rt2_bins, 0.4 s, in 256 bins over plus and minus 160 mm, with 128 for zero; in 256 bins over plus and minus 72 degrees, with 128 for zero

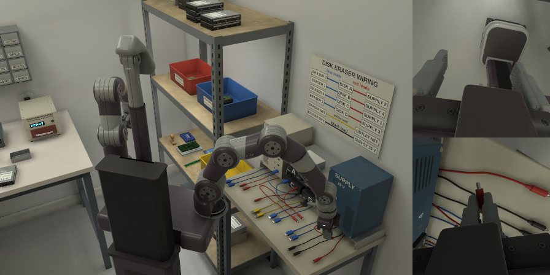R 145 -624 65, 14 -14 -98, -97 18 -17, 9. L 322 257 242, 0 0 -100, 0 -100 0, 94. Base. Camera -995 -553 1138, 81 29 -51, 31 -95 -4

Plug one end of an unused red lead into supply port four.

0 157 132 146 112 139 191 254 128 128 128 128 128 128 0 128 128 128
